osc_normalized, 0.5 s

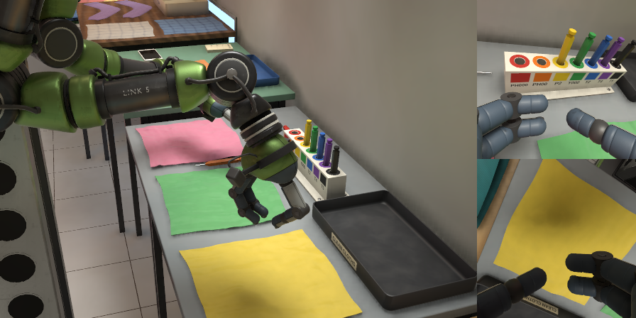R 292 -308 147, 1 0 -100, -59 81 0, 17, tips 0 -18 129, 12 17 131, -12 17 131. L 423 149 99, 78 -39 -48, -32 -92 23, 17, tips 0 18 130, 12 -16 131, -12 -16 131. Base. Camera 48 -990 634, 25 85 -46, 96 -28 0

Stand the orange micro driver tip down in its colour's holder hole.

[0.000, 0.000, 0.000, 0.000, 0.000, 0.000, 0.72, 0.000, 0.000, 0.000, 0.000, 0.000, 0.000, 0.000, 0.000, 0.000, -0.137, 0.063, -0.056, 0.096, 0.516, 0.023, 0.73, 0.000, 0.000, 0.000, 0.000, 0.000, 0.000, 0.000, 0.000, 0.000, 0.000, 0.000, 0.000]
